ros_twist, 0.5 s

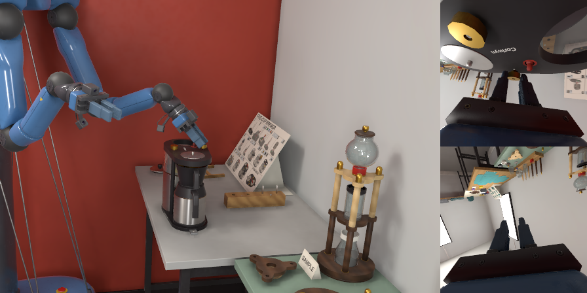R 508 -463 469, 85 -49 -21, 50 87 0, 23. L 680 12 282, 69 -9 -72, 13 99 0, 25. Base. Camera 937 -1744 781, -10 96 -28, 99 13 7

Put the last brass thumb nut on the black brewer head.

right_twist: {linear: {x: 0.000, y: 0.000, z: 0.000}, angular: {x: 0.00, y: 0.00, z: 0.00}}
right_gripper: {position: 0.023}
left_twist: {linear: {x: 0.000, y: 0.001, z: -0.001}, angular: {x: 0.01, y: 0.07, z: 0.00}}
left_gripper: {position: 0.040}
cmd_vel: {linear: {x: 0.000, y: 0.000}, angular: {z: 0.000}}
